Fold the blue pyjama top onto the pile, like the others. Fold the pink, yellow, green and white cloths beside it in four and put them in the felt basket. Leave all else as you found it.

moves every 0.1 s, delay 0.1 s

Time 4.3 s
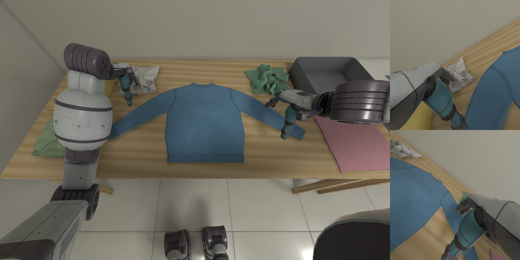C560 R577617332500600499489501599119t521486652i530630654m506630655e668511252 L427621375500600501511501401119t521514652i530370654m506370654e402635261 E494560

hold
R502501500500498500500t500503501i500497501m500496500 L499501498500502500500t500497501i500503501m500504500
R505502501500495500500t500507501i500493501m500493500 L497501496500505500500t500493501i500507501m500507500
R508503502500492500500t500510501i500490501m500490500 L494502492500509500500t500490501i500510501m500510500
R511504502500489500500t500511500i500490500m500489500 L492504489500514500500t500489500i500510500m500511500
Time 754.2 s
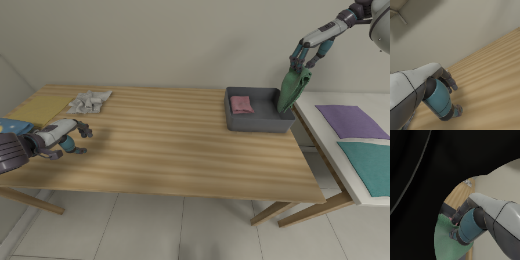C549 R610574405500600500400500503008t522540653i531567655m506568655e640538300 L390618339500597526509526404044t521474653i530410655m506409654e327533212 E500549

hold
hold
hold
hold
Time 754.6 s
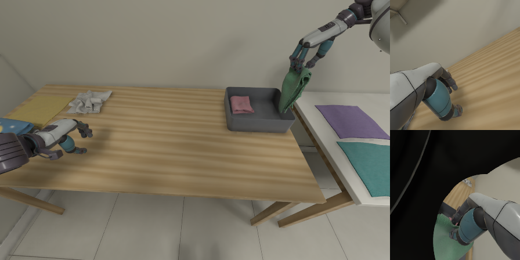C549 R610574405500600500400500503008t522540653i531567655m506568655e640538300 L390618339500597526509526404044t521474653i530410655m506409654e327533212 E500549

hold
hold
hold
hold
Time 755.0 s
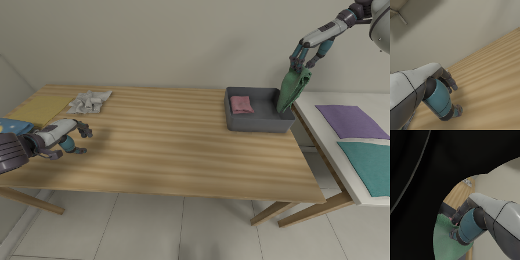C549 R610574405500600500400500503008t522540653i531567655m506568655e640538300 L390618339500597526509526404044t521474653i530410655m506409654e327533212 E500549

hold
hold
hold
hold
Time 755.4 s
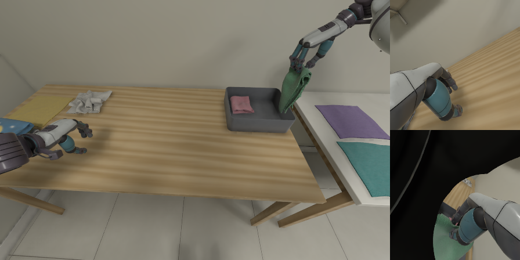C549 R610574405500600500400500503008t522540653i531567655m506568655e640538300 L390618339500597526509526404044t521474653i530410655m506409654e327533212 E500549

hold
hold
hold
hold
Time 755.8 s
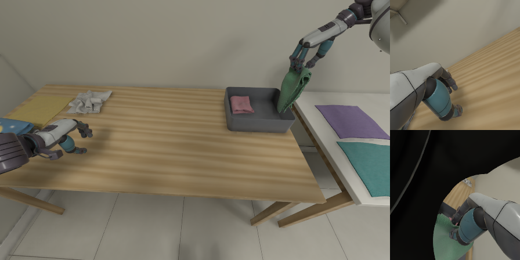C549 R610574405500600500400500503008t522540653i531567655m506568655e640538300 L390618339500597526509526404044t521474653i530410655m506409654e327533212 E500549

hold
hold
hold
hold
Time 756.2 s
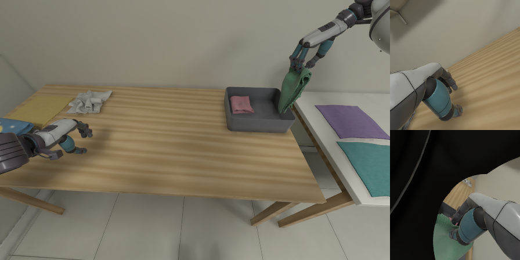C549 R610574405500600500400500503008t522540653i531567655m506568655e640538300 L390618339500597526509526404044t521474653i530410655m506409654e327533212 E500549

hold
R496501500
R492504500
R488508500
